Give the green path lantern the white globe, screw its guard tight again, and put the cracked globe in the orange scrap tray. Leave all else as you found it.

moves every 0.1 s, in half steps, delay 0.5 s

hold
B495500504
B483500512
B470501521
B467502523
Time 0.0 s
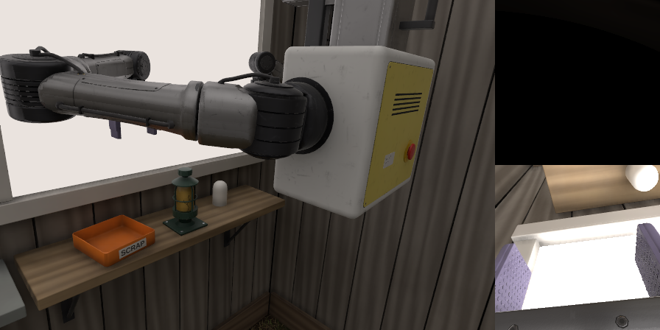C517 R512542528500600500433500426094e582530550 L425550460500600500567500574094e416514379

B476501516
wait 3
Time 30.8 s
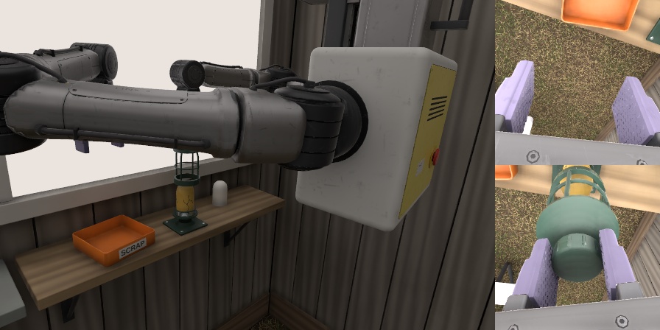C517 R464551465500600500540500592039e529510516 L424551421500600500558500581071e428517343

R608502474 L563550578
R606500476 L563548578
R602500477 L561548576
R588500478e519488510 L556550570
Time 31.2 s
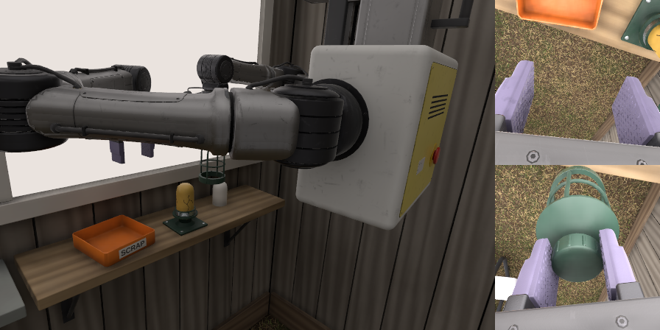C517 R487549459499600500540500592039e537509524 L438562440500600500558500581071e427520359

R572500482e515488508 L549552561
R551500488e511490505 L533560543
R531500493 L519568524
R513500495 L507570509
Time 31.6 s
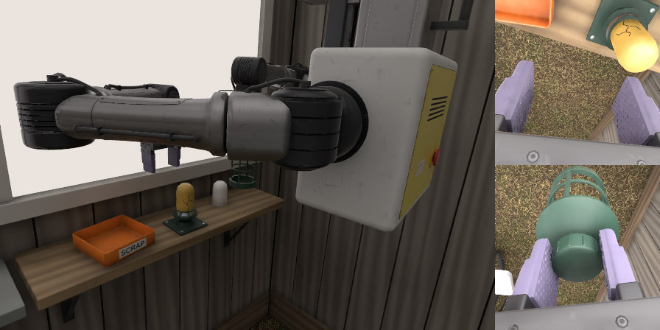C517 R509549455499600500540500592039e544508528 L451573456500600500558500581071e429525377

R504500498 L502566502
L500550500
L498532500
L498516500
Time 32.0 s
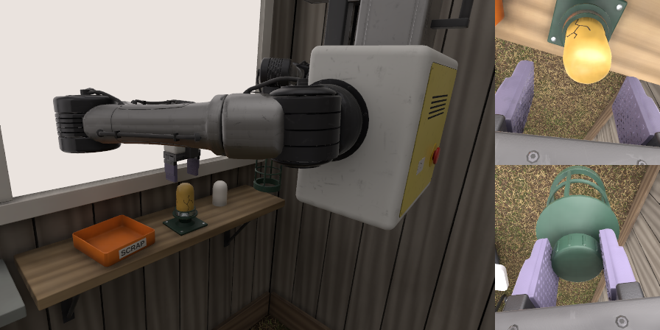C517 R520549452500600500540500592039e546506530 L458583465500600500558500581071e432532388

hold
L500500500
hold
L500498500500500500476
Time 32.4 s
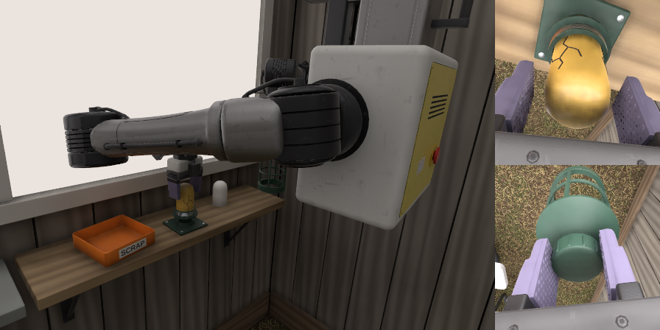C517 R521549452500600500540500592039e546506530 L459595466500600500558500581071e433538389

hold
hold
hold
hold
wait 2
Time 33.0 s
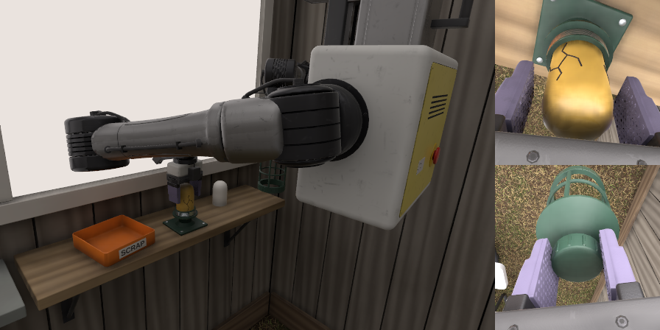C517 R521549452500600500540500592039e546506530 L459596466500600500558500581071e433538389

hold
L500498500500500500495
L500484500
L500464500
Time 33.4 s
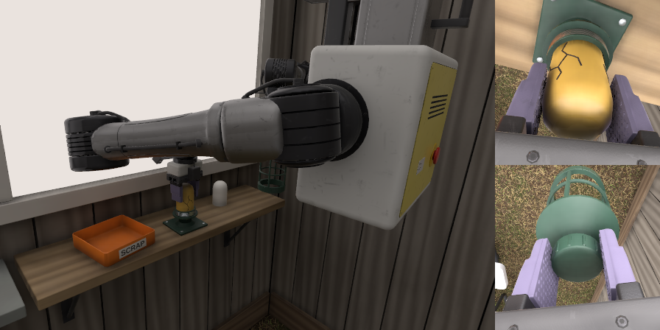C517 R521549452500600500540500592039e546506530 L459596466500600500558500581051e433538389

L498438500
L496424498e492456497
L483426488e488454483
L465442472
L440470450
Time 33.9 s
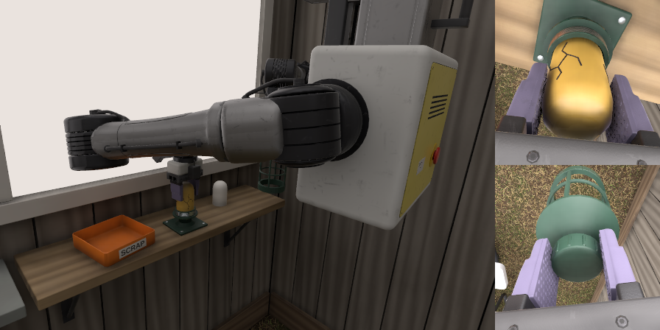C517 R521549452500600500540500592039e546506530 L459593466500600500558500581051e433537389

L425494438
L416508431
L414508433
L414508433e492496422
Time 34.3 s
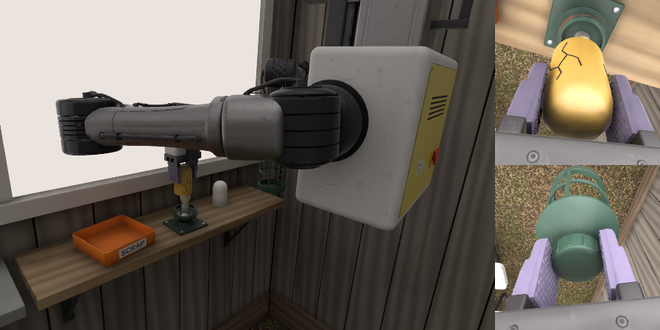C517 R521549452500600500540500592039e546506530 L455579463500600500558500581051e431528385

L416510433e494492430
L421522436
L429536443
L449552459
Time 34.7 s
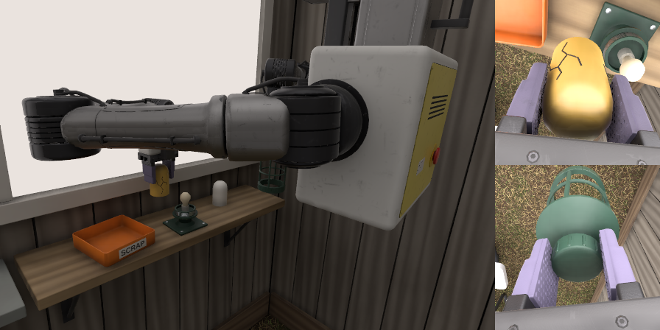C517 R521549452500600500540500592039e547506530 L436579448500600500558500581051e428528369

L471558477500500500500
L489548491
L496530498
L500514500
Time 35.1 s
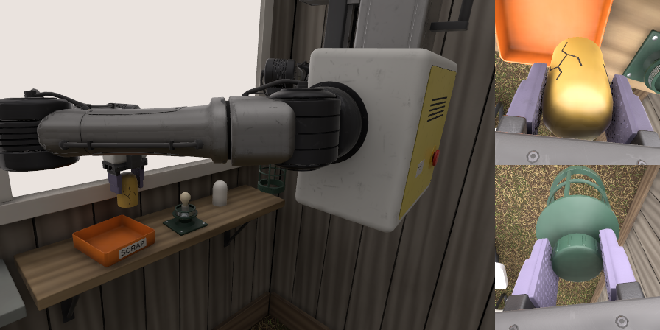C517 R521549452500600500540500592039e547507530 L422583436500600500558500581051e427529355

hold
hold
hold
L500514502
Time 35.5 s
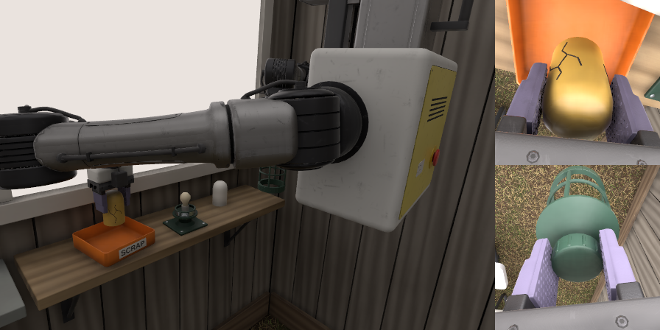C517 R521549452500600500540500592039e547507530 L419593433500600500558500581051e428533353

L500530502
L500548500
L500554500e503516510
L500548500e503514510
L498534500
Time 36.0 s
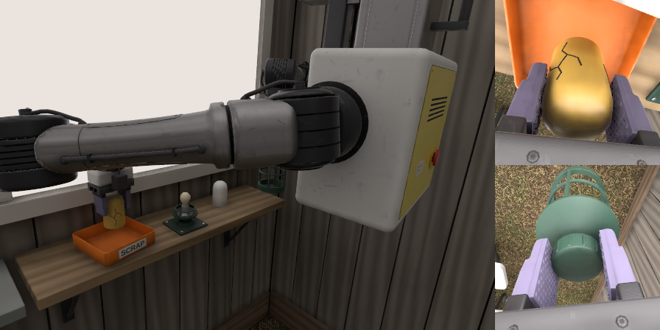C517 R521549452500600500540500592039e547507530 L419595433500600500558500581051e428534353

L498522500
L500514500500500500519
L502506500
L500502500
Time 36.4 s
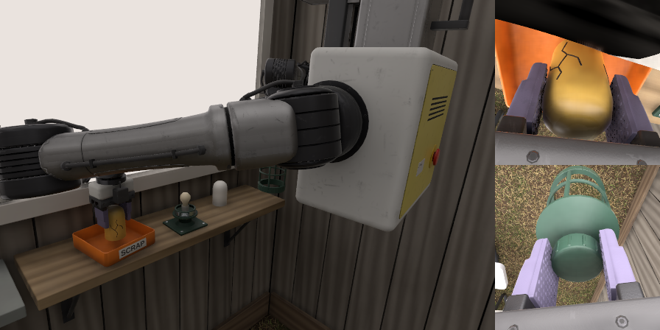C517 R521549452500600500540500592039e546506530 L419604433500600500558500581051e428538355

hold
hold
hold
hold
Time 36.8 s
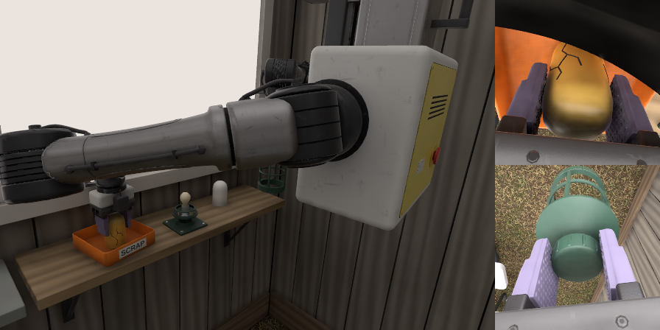C517 R521549452500600500540500592039e546506530 L419608433500600500558500581058e429539355

hold
L500482500
L500458500
L502426504
L507410509500500500500
L526418533502500502500
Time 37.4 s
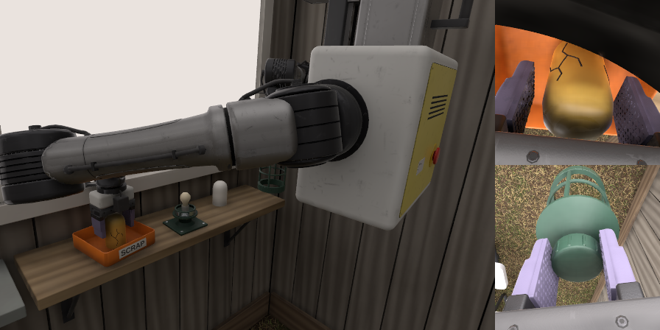C517 R521549452500600500540500592039e546506530 L419608433500600500558500581070e429539355

L548442555502500504500e496478541
L567472575503500506500e499488564
L574488584505500508500e503494578
L574498586505500506500
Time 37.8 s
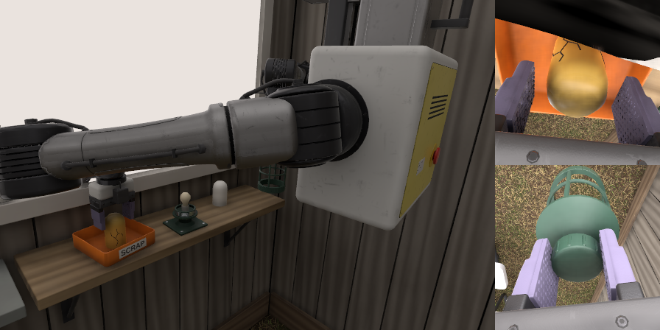C517 R521549452500600500540500592039e546506530 L419595434500600500558500581070e428534354

L574496586505500506500
L574498586505500506500
L576498588507500507500
L576498586507500507500e528502589
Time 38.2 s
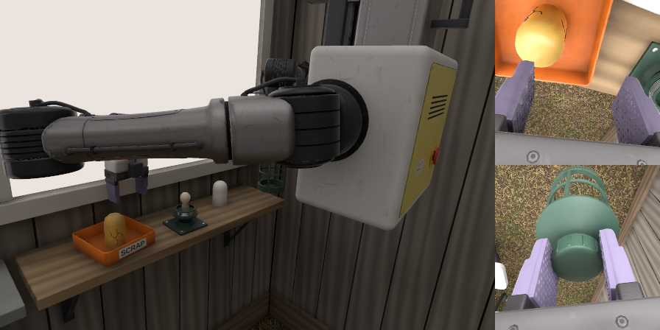C517 R521549452500600500540500592039e546507530 L429587446497600502558500581070e428531366

L576498586505500508500e534498593
L574498586505500506500e540498594
L574498586505502506500
L574496586505502506500
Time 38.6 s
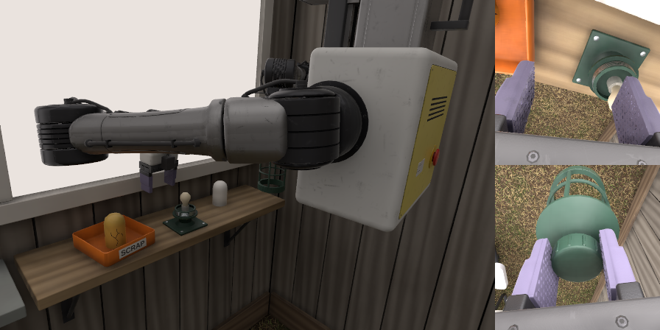C517 R521549452500600500540500592039e546507530 L446586466491599506558500581070e431533384

L574496586505500508500
L574498586507500507500
L573502583507500505500e567498581
L560518568505500506500
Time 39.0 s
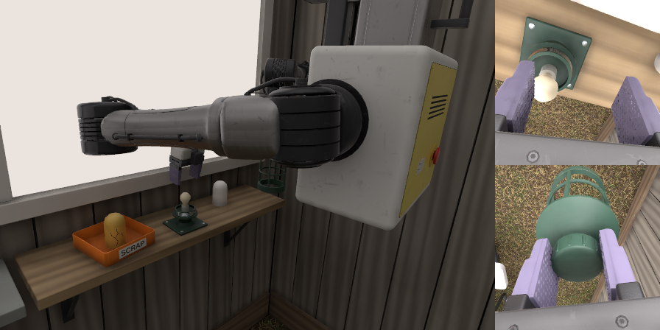C517 R521549452500600500540500592039e546506530 L460586482488599509558500581070e439533404

L542530550
L523536526502500502500
L509528509
L500516500
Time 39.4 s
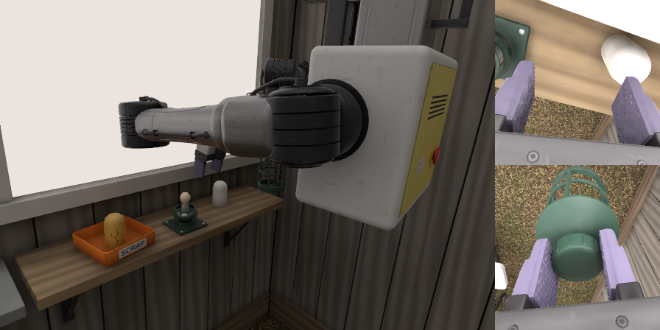C517 R521549452500600500540500592039e546506530 L477586502482598512558500581070e452533422

hold
hold
hold
L492510505502500500500
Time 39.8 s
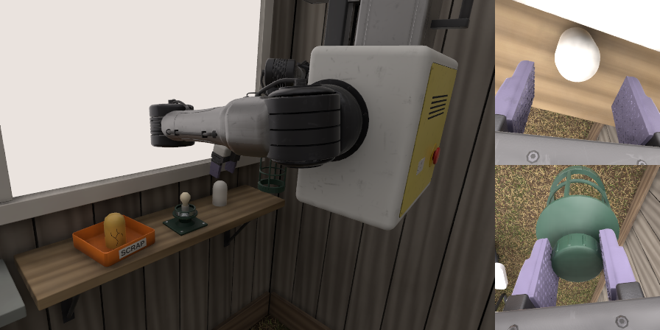C517 R521549452500600500540500592039e546506530 L483591509481597514558500581070e459537428

L485522510
L485540510502502498500
L490552505
L496556502502500500500
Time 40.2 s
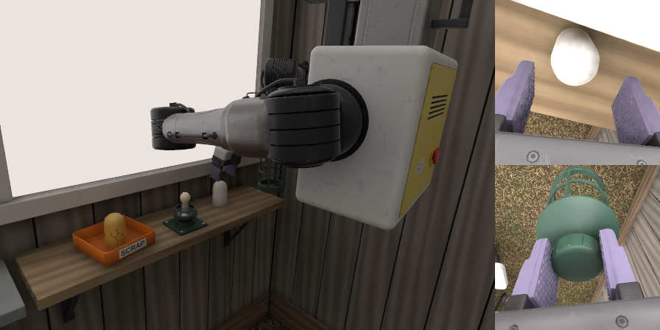C517 R521549452500600500540500592039e546506530 L483592509481597514558500581070e459537428

L500552500
L500538500e506512501
L500524500e504506502
L498510502
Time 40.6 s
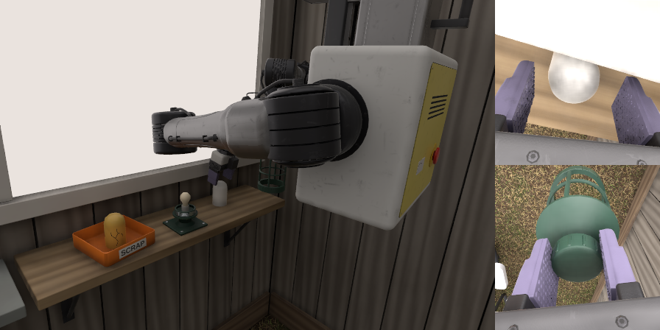C517 R521549452500600500540500592039e546506530 L480601510482597515559498581070e460541428

hold
hold
hold
L500498500500500500477
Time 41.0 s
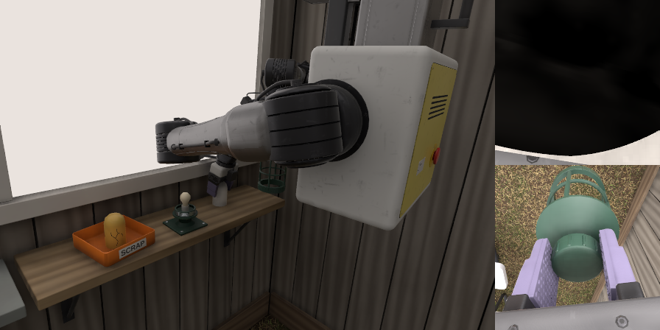C517 R521549452500600500540500592039e546506530 L480608510481597516559498581070e462545428

hold
hold
hold
hold
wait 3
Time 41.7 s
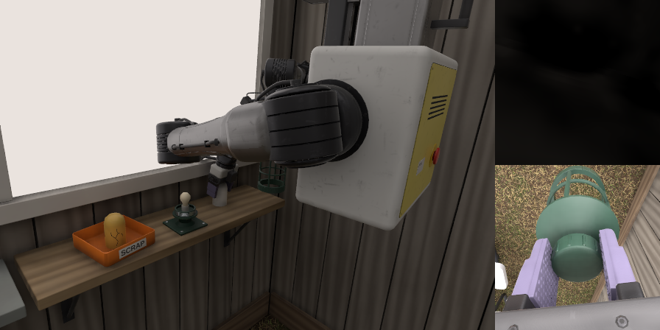C517 R521549452500600500540500592039e546506530 L480609511482597516559498581064e462546428

L500492500500500500494
L500476500
L500448500
L500420500
L498402500
